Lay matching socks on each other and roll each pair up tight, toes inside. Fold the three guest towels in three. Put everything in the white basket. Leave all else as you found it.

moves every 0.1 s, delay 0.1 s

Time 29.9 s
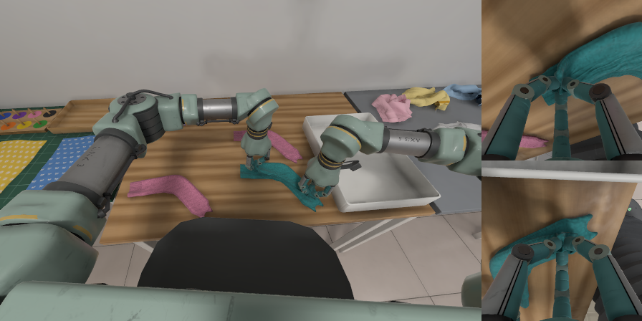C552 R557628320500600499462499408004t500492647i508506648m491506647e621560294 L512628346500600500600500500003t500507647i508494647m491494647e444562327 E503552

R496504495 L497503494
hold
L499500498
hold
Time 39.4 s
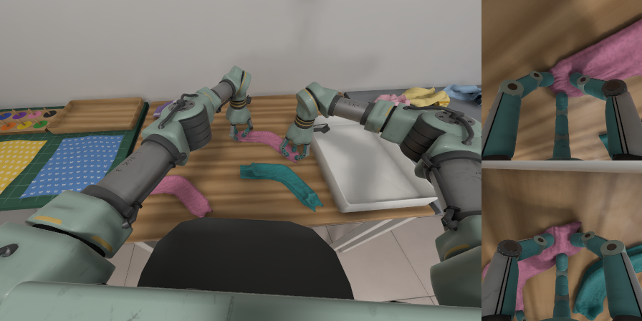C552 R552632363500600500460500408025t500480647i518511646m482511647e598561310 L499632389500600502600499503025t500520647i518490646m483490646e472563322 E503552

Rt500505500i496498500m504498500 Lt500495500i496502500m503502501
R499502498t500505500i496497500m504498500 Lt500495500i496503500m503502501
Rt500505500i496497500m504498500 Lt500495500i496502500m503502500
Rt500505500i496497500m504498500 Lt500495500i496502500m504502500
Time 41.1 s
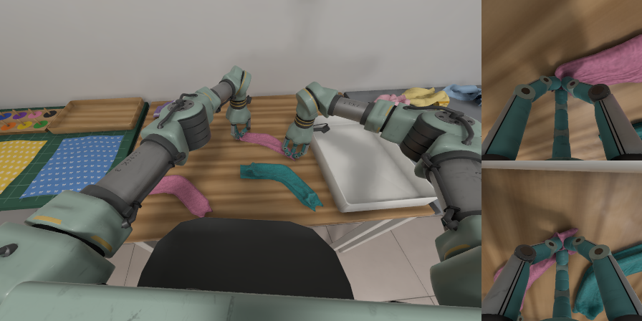C552 R552632363500600501460500408004t500493648i508506648m491506648e598561310 L499632389501600502600499503002t500508648i508495648m492494647e471563323 E503552

L498501496
R499502499
L500501496
L501501496
R498501500 L502501495
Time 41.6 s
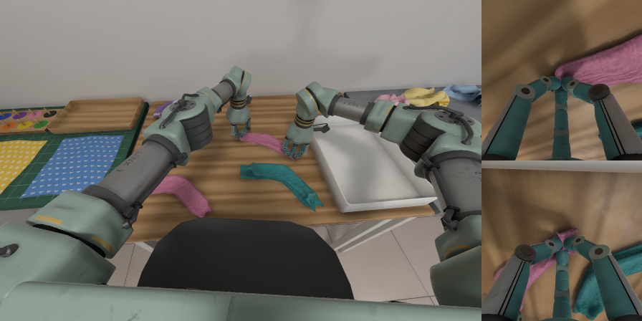C552 R552632363500600500460500408004t500493648i508506648m491506648e597561310 L499632389501600502600499503002t500508648i508494648m492494647e473563323 E503552

R498502500 L502501495
hold
R498502500 L501501495
hold
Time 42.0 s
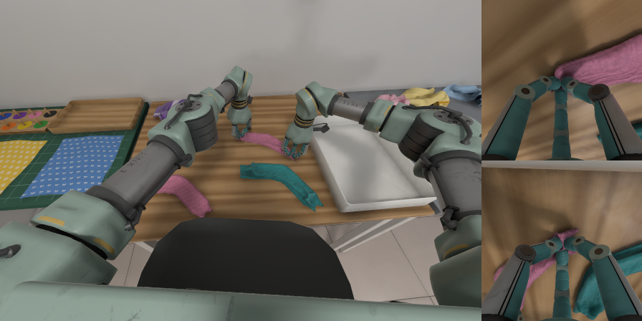C552 R552632364500600500460500409003t500493648i508507648m491506648e597561311 L500632389500600502600500503002t500507648i508494648m492494647e476562322 E503552

hold
L499501495
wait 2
R499499499 L500498495
R498496498 L500496495e494500502
R498492498 L501491494e488499505
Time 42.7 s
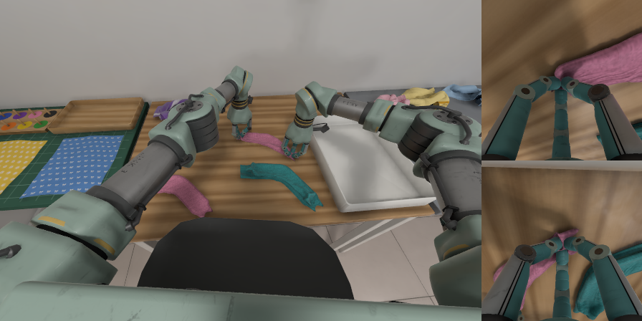C552 R552632364500600500460500409003t500493648i508507648m491506648e597561311 L500632389500600502600500503002t500508648i508494648m492494647e476562322 E503552

R497488497500499499500 L500487493499500500500e483496506
R497484497 L501483492
R497482496 L500481491499500500500
R497481496 L500481490
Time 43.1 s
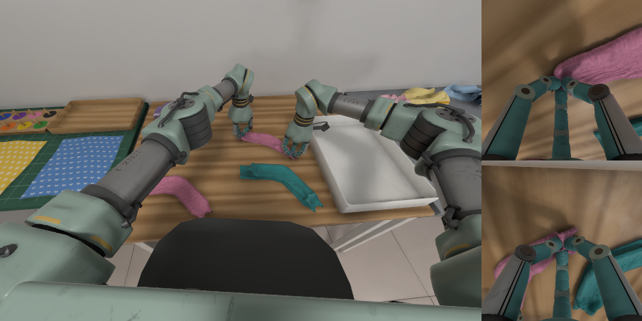C552 R550631364500600500461500408003t500493648i508506648m491506648e597560312 L500631389500600501600500504002t500508648i508494648m492494647e471562323 E503552

R498482497 L500481491499500500500
R498485497 L500485492
R498488497 L500488493
R498491498 L500491495
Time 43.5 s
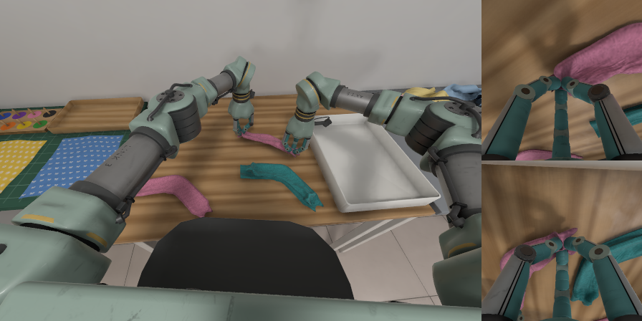C552 R550625363501600500461500408003t500493648i508506648m491506648e597557312 L500625387500600500600500504002t500508648i508494648m492494647e466559325 E503552

hold
L498497496
hold
hold
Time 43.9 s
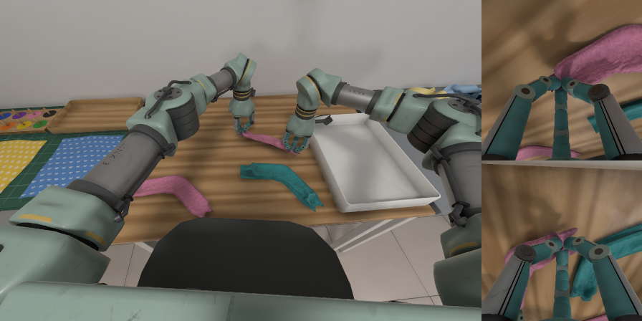C552 R550623363501600500461500408003t500493648i508506648m491506648e598556312 L501623387500600500600500504002t500508648i508494648m492494647e465558325 E503552

hold
R496493496 L495492495
R493486493500499500500 L492485492500499500500
R487476489 L486476488
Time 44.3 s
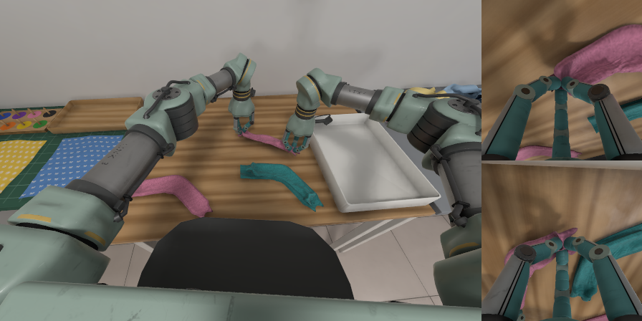C552 R550622362501600500460500408003t500493648i508506648m491506648e598555310 L502622386500600500600500503002t500508648i508494648m492494647e465557325 E503552

R483469486 L482470484
R478466483500499500500 L477466481500498499500
R474466481500498500500 L474466479
R471472480e492489504 L470472478499498500500e455490500
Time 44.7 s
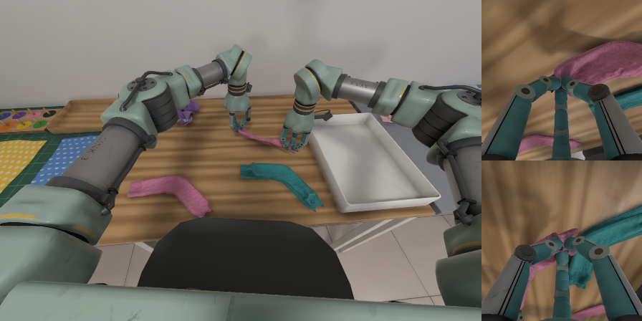C552 R545616360500600500462500407003t500493648i508506648m491506648e597551312 L496615383500600500600500505002t500508648i508494648m492494647e452553327 E503552

R469479479500498501500e486492507 L468479478499498500500
R467486479499498501500 L466486478499498500500
R465491480499498500500 L464491477500498500500
R463493480499498500500 L461493476500498500500
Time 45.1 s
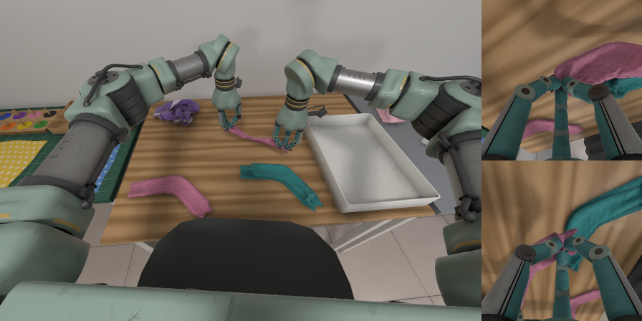C552 R537608353500600500463500407003t500493648i508506648m491506648e595547312 L488608376500600500600500506002t500508648i508494648m492494647e437550327 E503552

R460494480500498500500 L459494475500498500500
R459494480500498500500 L457495475499498500500
R458495479500498500500 L456496474499498500500
R458496479500498500500 L456496474499498500500
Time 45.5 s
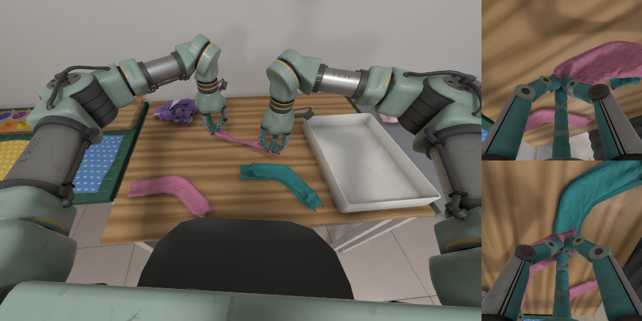C552 R525606347500600500465500406003t500493648i508507648m491506648e588546315 L476606369500600500600500508002t500508648i508494648m492494647e422550323 E503552

R458497479500498500500 L455497474500498500500
R458498479500497500500 L456497475500497500500
R459498480 L457498475
R460499480500497501500 L458499475500497500500
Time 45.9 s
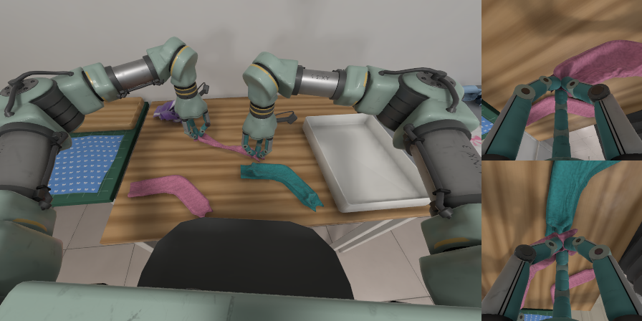C552 R512605341500600500467500405003t500493648i508507648m491506648e579546318 L462605361501600500599499511002t500508648i508494648m492494647e407549318 E503552

R461499480500497501500 L459500475
R461500479500497501500 L459500475499497500500
R461501479500497500500 L460501474499497500500
R461502479500497500500 L460502474499497501500
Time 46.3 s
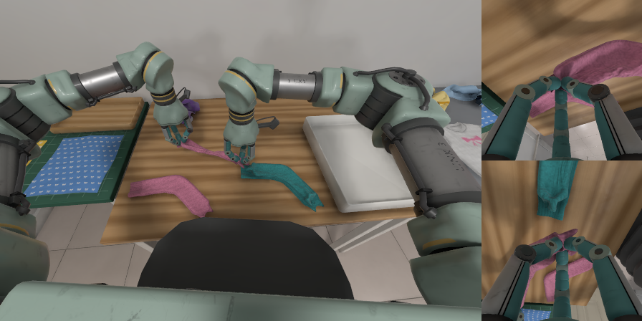C552 R500605335500600500471500404003t500493648i508507648m491506648e569547320 L449605354501600500599499513002t500508648i508494648m492494647e394550310 E503552

R461503479500497500500 L460503474500497501500
R462504479500497500500 L460504474500497501500
R462504479500497501500 L460504475500497500500
R464505480501497501500 L463504476499497500500
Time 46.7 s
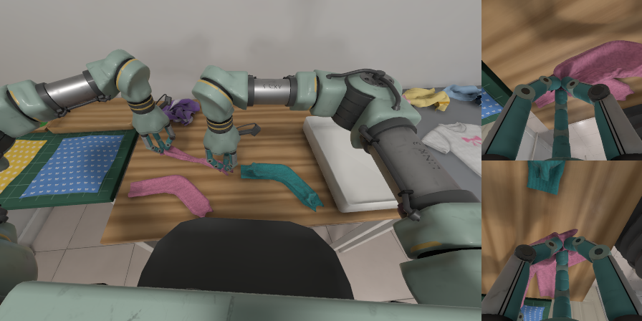C552 R488606329500600499473499404003t500493648i508507648m491506648e558548322 L437606347500600500599500517002t500508648i508494648m492494647e383550301 E503552

R467505481 L466504478499497500500
R473504484500498500500 L472504481
R479503487500498500500 L477503485500498500500
R487502491 L486502490
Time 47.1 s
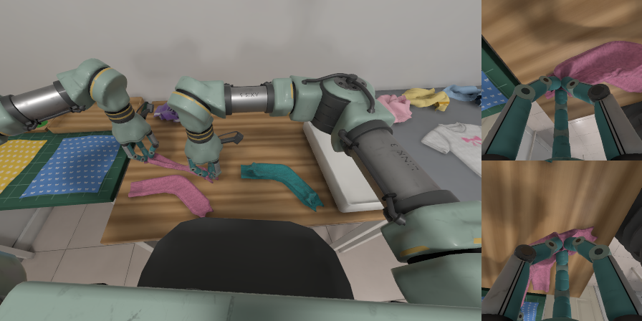C552 R477608324500600500476500403003t500493648i508507648m491506648e548549321 L426608340501600499598500520002t500508648i507494648m492494647e375551292 E503552

L493500494
hold
hold
hold
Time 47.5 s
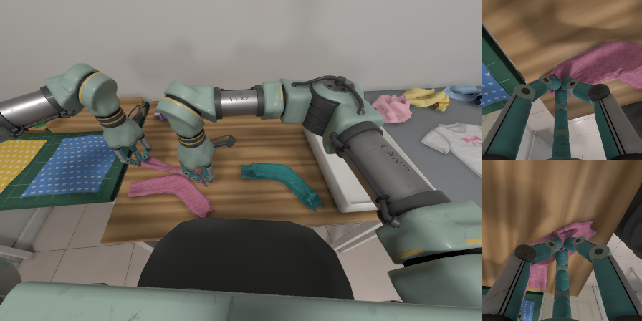C552 R474609322500600500477500403003t500493648i508507648m491506648e544550321 L422609338501600499598499521002t500508648i507494648m492494647e373551288 E503552

hold
hold
L502498500
R502498499
hold
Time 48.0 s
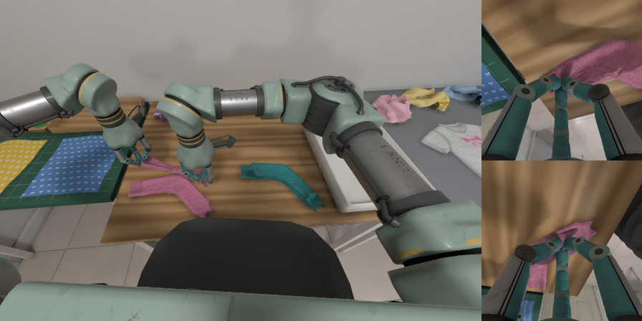C552 R474609322500600500477500403003t500493648i508507648m491506648e544550321 L422609338501600499598499521002t500508648i507494648m492494647e372551288 E503552

hold
hold
L501499499
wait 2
R500501498 L501501498501500501500
R499503497500501500500 L500503498501501501500
R497507496 L499506496
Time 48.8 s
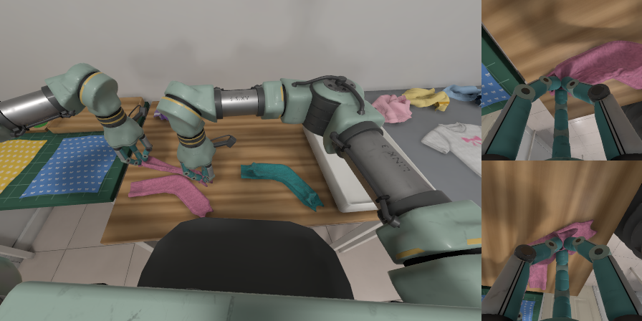C552 R474609322500600500477500403003t500493648i508507648m491506648e544550321 L422609338501600500598500521002t500508648i508494648m492494647e373551288 E503552

R496509495 L497508495
R495512494 L495511493
R495513493 L494513493
R495514492 L494514492
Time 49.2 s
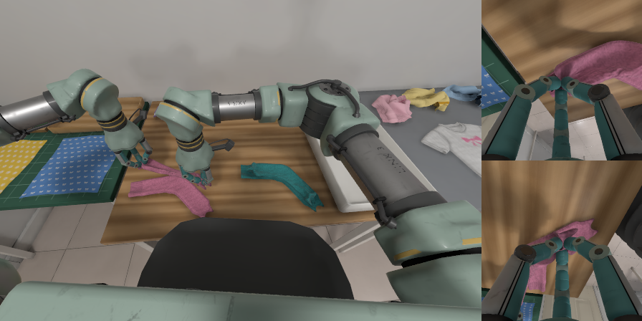C552 R472612321500600500477500403003t500493648i508507648m491506648e543552321 L421612337500600500598500520002t500508648i508494648m492494647e372552287 E503552

R495514491 L495514491
R496514491 L496514491
R496515490e495515498 L497514491
R497515490e496515498 L497514491
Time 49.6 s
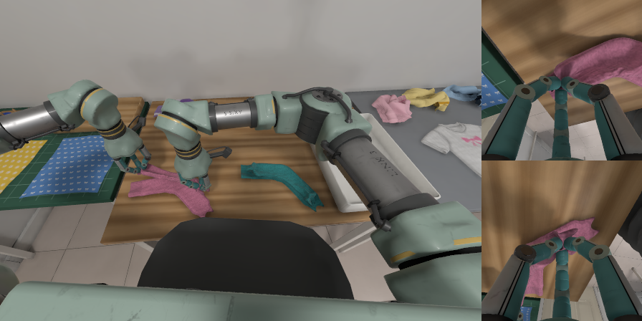C552 R471616318500600500476500403003t500493648i508507648m491506648e541555320 L419617335500600500598500520002t500508648i508494648m492494647e370554285 E503552

R498515490e494517497 L498514490
R498515490 L498514490e497511493
R498514490 L498514489e497510493
R498514489 L498514489e497510493
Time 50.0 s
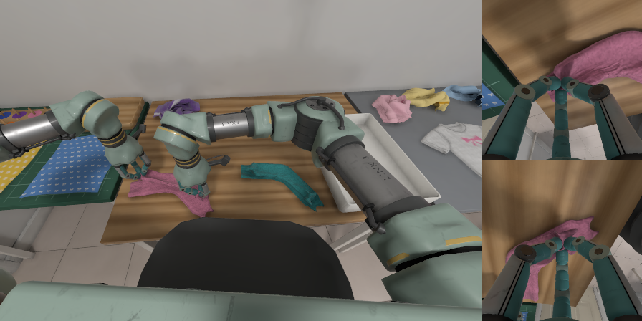C552 R470621316500600500477500403003t500493648i508507648m491506648e540560320 L418621332500600500598500520002t500508648i508494648m492494647e369556282 E503552

R498513488 L498513488
R498512488 L498512488
R498511488 L497511488
R498509489 L498508490
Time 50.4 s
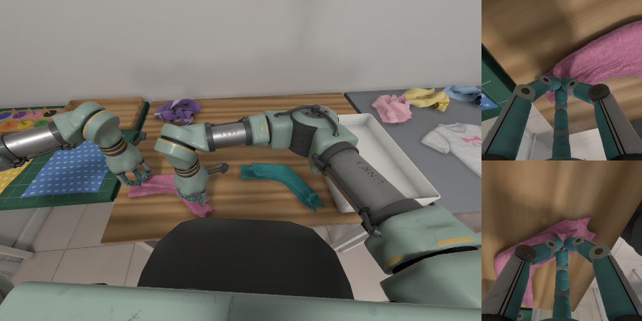C552 R469626313500600500476500403003t500493648i508507648m491506648e539564319 L418626329500600500598500520002t500508648i508494648m492494647e368559280 E503552

R498506491 L498506491
hold
R500501496
hold
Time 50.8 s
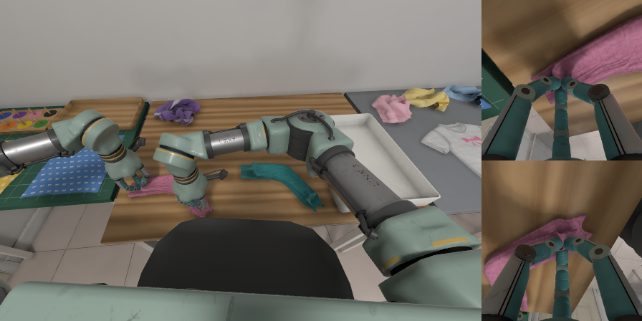C552 R468629310500600500477500403003t500493648i508507648m491506648e538566318 L417629326500600500598500520002t500508648i508494648m492494647e367560278 E503552

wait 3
R501499499 L501499499
R501500500 L501500499
R501501500 L501501499
R501502500 L501502499
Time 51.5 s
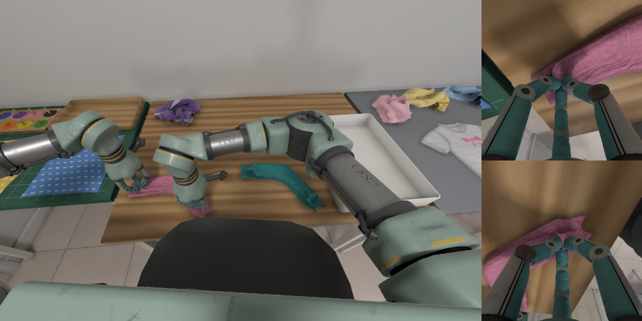C552 R468629310500600500477500403003t500493648i508507648m491506648e538566318 L416629326500600500598500520002t500508648i508494648m492494647e367560278 E503552

R501502499 L501502499
R501502499 L500502499
R500502499 L500502499
R500503499 L500502499
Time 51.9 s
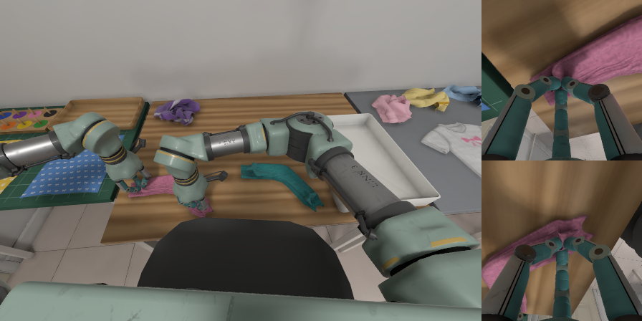C552 R468630310500600500477500403003t500493648i508507648m491506648e538567318 L417630326500600500598500520002t500508648i508494648m492494647e367560278 E503552

R500503499 L501502499
R501503499 L501502499
L501502499
hold
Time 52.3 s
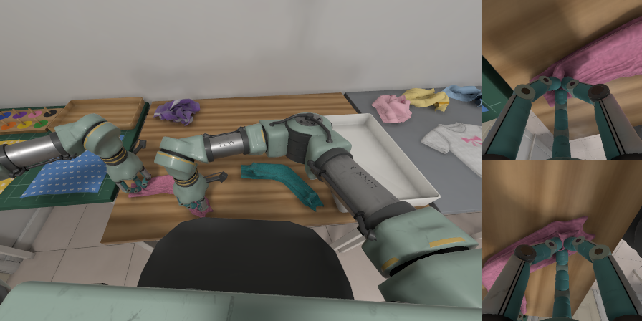C552 R468631310500600500477500403003t500493648i508507648m491506648e537568318 L416631326500600500598500520002t500508648i507494648m492494647e367561278 E503552

R501499499 L501498499
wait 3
L501499499
hold
Lt500484491
Rt500511493i486490490m515491490 Lt500489493i486509490m513509490
Rt500498497i499498495m502498496 Lt500503497i499502496m501502496
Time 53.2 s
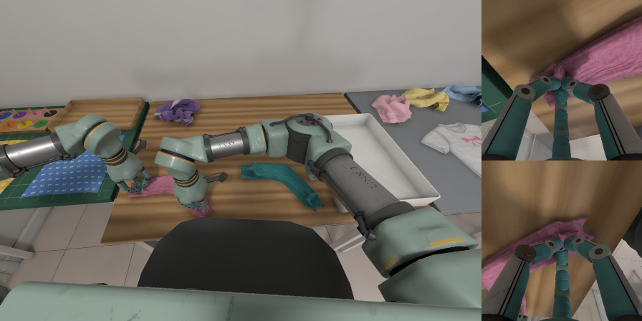C552 R468631310500600500477500403003t500493648i508507648m491506648e537568318 L416631326500600500598500520002t500508648i508494648m492494647e367561278 E503552

Rt500485499i511505499m490505499 Lt500515499i512494499m489495499
Rt500482499i515507499m487507499 Lt500518500i515492500m486493500
Rt500482500i516508501m485509501 Lt500517501i516491501m485491501
Rt500492500i509504501m492505501 Lt500508500i509495500m492495501
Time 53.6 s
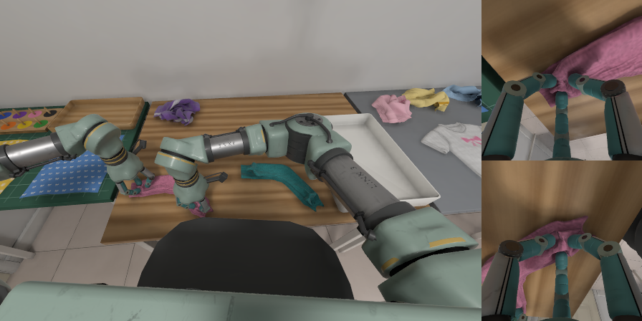C552 R468632310500600500477500403025t500478646i517510646m483510646e537568318 L416632326500600500598500520025t500522646i517490646m483490646e367561278 E503552

Ri503502500 Lt500502500i503498500
hold
Rt500503499i495497498m505497498 L500498499
Rt500507497i491495496m510494496 L499498499
R502498498t500509497i489493496m512493495 L498498499
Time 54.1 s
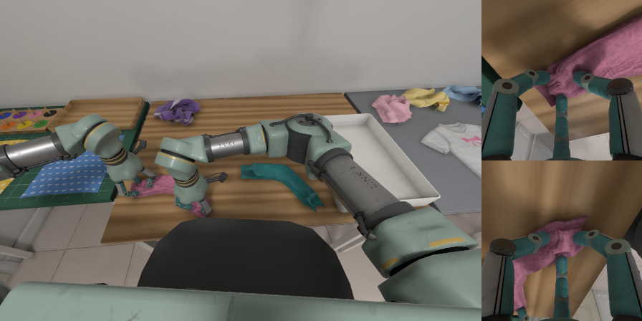C552 R468632310500600500477500403036t500474646i522513646m477513647e537568318 L416631326500600500598500520037t500526646i523487647m477487647e367561278 E503552

Rt500506498i493496497m508496497 L497499498
R503498497t500501500i498499500m502499500 L496499498
R503499498t500499502i502501502m498501502 L496499498
R503499498t500497502i503502503m496502503 L496499498
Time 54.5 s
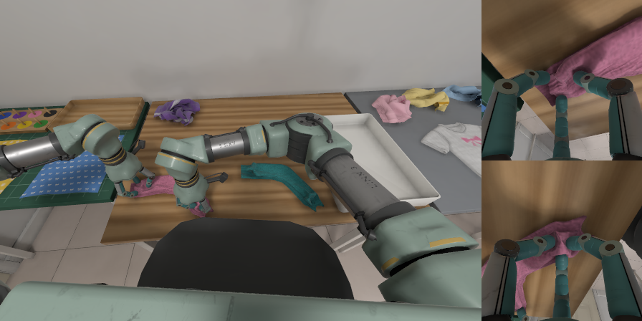C552 R468631310500600500477500403016t500481644i513507642m488507643e538568318 L416631326500600500598500520037t500526647i523487647m477487647e367560277 E503552

R503499498i503502502 L496498498
R503499497 L496498498
Ri501501501 L496498498
R502499497t500500501i501501501m499501501 L496499498
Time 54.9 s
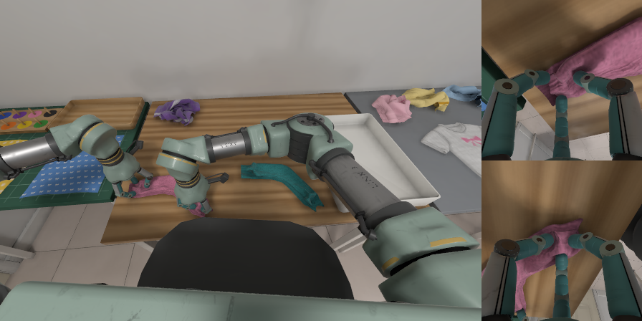C552 R469631309500600500477500403023t500479645i516509645m484509645e538568318 L414631326500600500598500520037t500526647i523487647m477487647e366560276 E503552

R502499497 L497499498
Rt500500501m499501501 L498498498
R502498498
R501496499 L500496499
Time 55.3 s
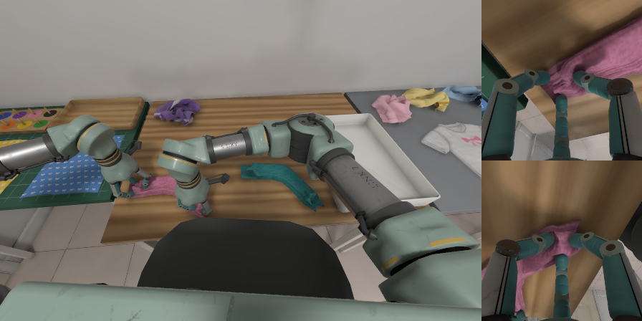C552 R469632309500600500477500403025t500479646i517510646m483510646e539568318 L413632326500600500598500520037t500526647i523487647m477487647e366560275 E503552

R501494499 L501494499
R501491499t500501500 L501491499
R501489499 L501489499
R501486499 L501486499
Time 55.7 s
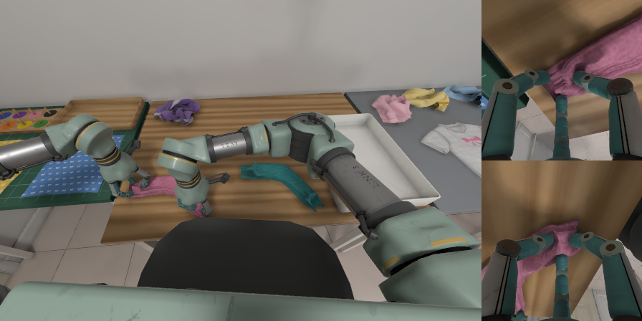C552 R469631309500600500477500403025t500479647i517510646m483510646e539567318 L413630325500600500598500520037t500526647i523487647m477487647e365559275 E503552

R501483499t500499500i502501500m498501500 L501483499
R501481499t500495500i505503500m495503500 L501481499
R501481499m495503500 L501480499
R501484499 L500484499
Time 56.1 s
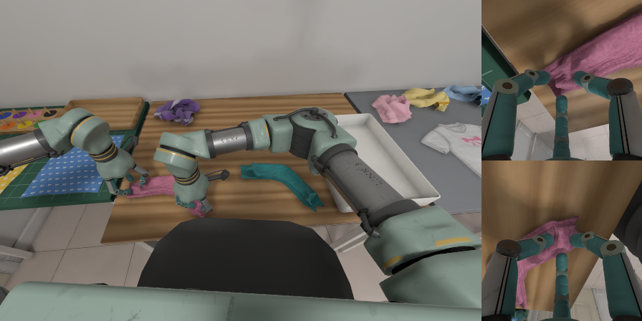C552 R469626309500600500477500403028t500478647i519511646m482511646e539564319 L413626326500600500598500520037t500526647i523487647m477487647e365558274 E503552

hold
hold
hold
hold
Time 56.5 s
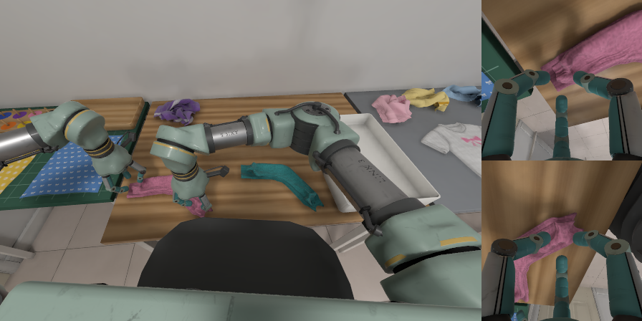C552 R469623309500600500477500403035t500474647i522513646m478513647e539562319 L412623326500600500598500520037t500526647i523487647m477487647e365556274 E503552

hold
R501496499 L502496499
R501490499e498492500 L502489499e501491502
R501480499e498483500 L502480499e501484501
R501470499e498473500 L501470499e500474501
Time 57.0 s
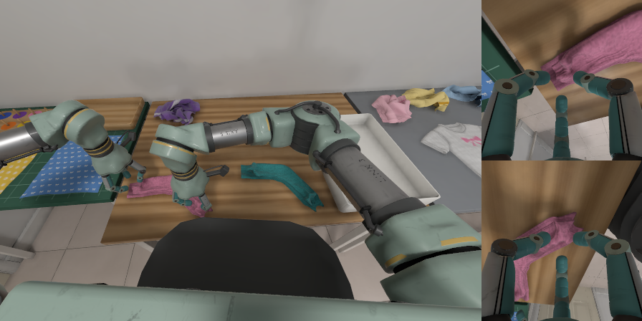C552 R469621309500600500477500403036t500474647i522513646m478513647e539561319 L413621325500600500598500520037t500526647i523487647m477487647e365556274 E503552

R501467499e498470500 L501467499e500472501
R501471498e498473500 L500470498e501474500
R501471499e498473500 L501470498e501473501
R501474499e499475499 L501473499e501474501
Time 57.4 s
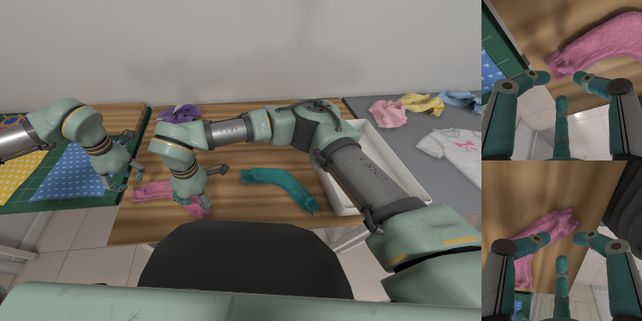C551 R472621312500600500475500403036t500474647i522513646m478513647e541561322 L415621329500600500598500518037t500526647i523487647m477487647e367557279 E503552

R501471499e499472500 L501471499e501472502
R501473499e499475499 L501473499e501474502
R501475499e499475499 L501475499e501474501
R501480499e499480499 L501480499e501478501
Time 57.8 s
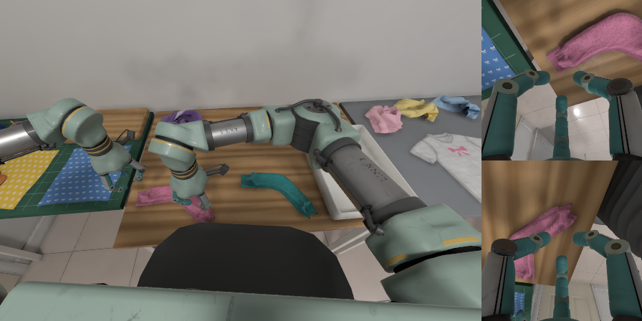C552 R469621310500600500476500403036t500474647i522513646m478513647e538562320 L412621327500600500598500520037t500526647i523487647m477487647e364557275 E503552

R501488499
hold
hold
hold
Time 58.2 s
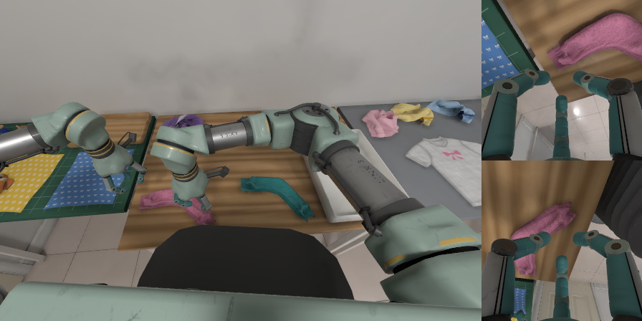C552 R467630310500600500477500403036t500474647i522513646m478513647e536569321 L410630326500600500598500520037t500526647i523487647m477487647e363563275 E503552

hold
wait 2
B495503493
B485510478
B472520459
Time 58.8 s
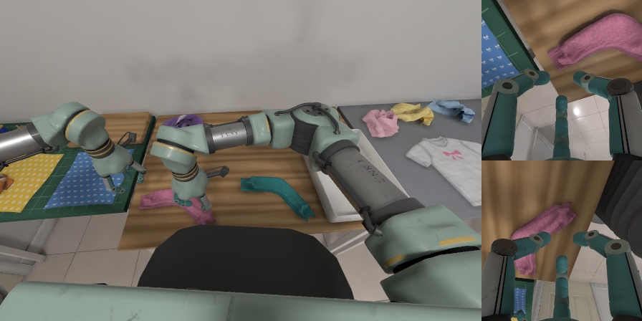C552 R467629310500600500477500403036t500474647i522513646m478513647e536569320 L410629327500600500598500520037t500526647i523487647m477487647e362563275 E503552

B461528444
B454534434
B452535431
B454533434
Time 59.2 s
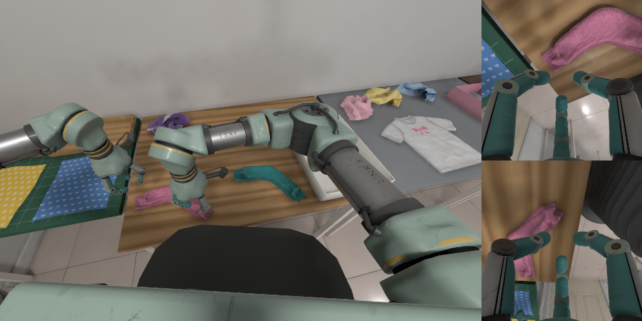C552 R468626306500600500475500403036t500474647i522513646m478513647e536565315 L411626324500600500598500518037t500526647i523487647m477487647e362560273 E503552

B461528443
B472521458
B485511477
hold
